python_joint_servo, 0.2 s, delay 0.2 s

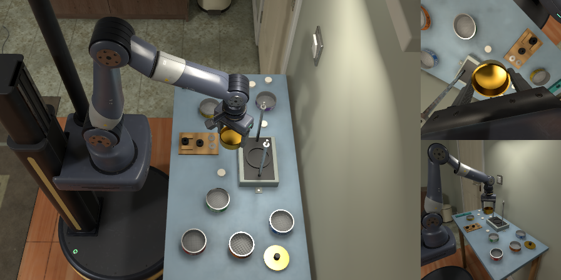R joints 2 20 92 0 68 -56, 455 -17 180, 0 0 -100, -81 59 0, 75. Torso joints 428. Base. Camera 390 -737 1284, 0 54 -84, 100 2 1
arm.servo_j([0.042, 0.341, 1.611, -0.003, 1.189, -0.985])
arm.gripper.move(0.075)
torso.move(0.428)
base.move(0.000, 0.000, 0.000)

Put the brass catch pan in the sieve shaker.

arm.servo_j([0.023, 0.519, 1.311, -0.002, 1.309, -0.967])
arm.gripper.move(0.066)
